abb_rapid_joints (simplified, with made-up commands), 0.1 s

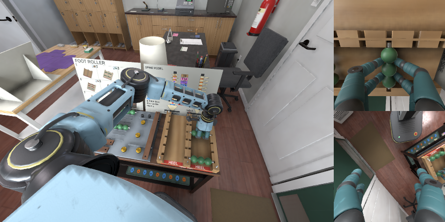R joints 122 84 -91 132 113 -110 -29, 316 -302 314, 0 0 -100, 16 99 0, 112, tips 19 -66 131, 19 66 131, -19 66 131, -19 -66 131. L joints 84 22 -104 84 -94 73 87, 491 71 46, 0 1 -100, 91 41 0, 18, tips 18 16 131, 19 -18 130, -19 -18 130, -19 17 131. Torso joints 665. Base. Head 33 49. Camera 119 41 603, 55 36 -75, 55 -84 0
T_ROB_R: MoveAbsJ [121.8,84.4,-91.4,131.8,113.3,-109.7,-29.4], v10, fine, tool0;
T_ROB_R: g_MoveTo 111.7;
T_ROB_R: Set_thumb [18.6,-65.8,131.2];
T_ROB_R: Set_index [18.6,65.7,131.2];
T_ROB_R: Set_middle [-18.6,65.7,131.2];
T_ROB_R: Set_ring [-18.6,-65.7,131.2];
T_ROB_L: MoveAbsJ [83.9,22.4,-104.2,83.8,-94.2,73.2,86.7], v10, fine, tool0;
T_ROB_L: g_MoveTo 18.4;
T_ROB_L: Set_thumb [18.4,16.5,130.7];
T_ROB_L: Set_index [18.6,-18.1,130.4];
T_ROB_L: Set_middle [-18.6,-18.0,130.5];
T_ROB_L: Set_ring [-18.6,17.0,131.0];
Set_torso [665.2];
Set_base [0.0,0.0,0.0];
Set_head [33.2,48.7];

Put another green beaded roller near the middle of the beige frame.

T_ROB_L: MoveAbsJ [84.0,22.4,-104.2,84.0,-94.2,73.3,86.8], v10, fine, tool0;
T_ROB_L: g_MoveTo 20.8;
T_ROB_L: Set_thumb [18.2,18.8,130.8];
T_ROB_L: Set_index [18.6,-20.3,130.4];
T_ROB_L: Set_middle [-18.6,-20.2,130.5];
T_ROB_L: Set_ring [-18.6,19.2,131.1];
Set_base [0.1,-0.2,0.0];
